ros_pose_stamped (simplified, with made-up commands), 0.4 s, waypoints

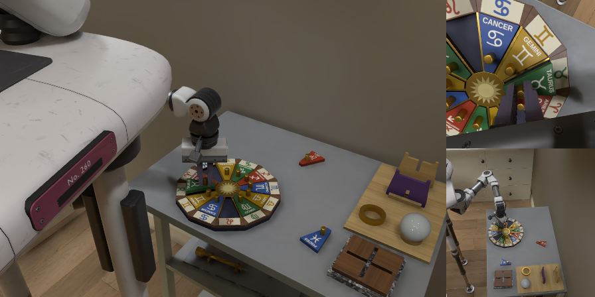R 514 -131 926, 0 0 -100, -35 94 0, 11. Base. Camera -270 -455 1609, 78 27 -57, 34 -94 1
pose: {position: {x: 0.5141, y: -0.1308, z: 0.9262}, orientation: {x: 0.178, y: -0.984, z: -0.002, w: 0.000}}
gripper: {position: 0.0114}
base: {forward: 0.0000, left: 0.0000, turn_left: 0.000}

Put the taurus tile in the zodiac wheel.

pose: {position: {x: 0.5137, y: -0.1309, z: 0.9118}, orientation: {x: 0.179, y: -0.984, z: -0.001, w: 0.000}}
gripper: {position: 0.0004}
